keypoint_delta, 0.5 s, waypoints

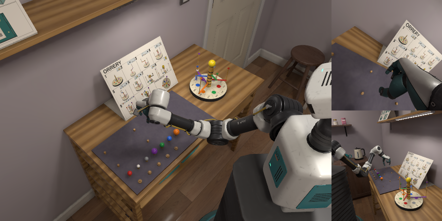R -98 951 809, 0 100 0, -62 0 79, 28, tips 15 17 124, 15 75 126, 6 44 74, -10 40 66, -22 39 59. Base. Camera 1902, 0 75 67, 100 0 0

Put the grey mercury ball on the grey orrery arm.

R514552397497501518504501479t501513498i501486498m500500499r500500499l500500499 B500500500
